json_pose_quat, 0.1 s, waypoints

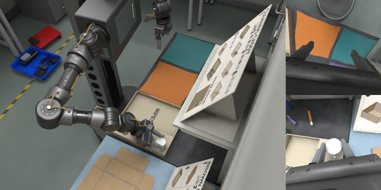R 489 -470 88, 68 19 -71, 27 -96 0, 44. L 315 40 214, 0 0 -100, 0 100 0, 110. Base. Camera 735 -1026 1253, -29 53 -80, 92 39 -8
{"right": {"position": [0.489, -0.470, 0.088], "rotation": [0.051, -0.915, -0.124, -0.381], "gripper": 0.044}, "left": {"position": [0.315, 0.040, 0.214], "rotation": [0.000, 0.001, -1.000, 0.000], "gripper": 0.110}, "base": [0.000, 0.000, 0.000]}

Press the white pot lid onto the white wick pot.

{"right": {"position": [0.489, -0.470, 0.089], "gripper": 0.034}, "left": {"position": [0.314, 0.040, 0.215]}}
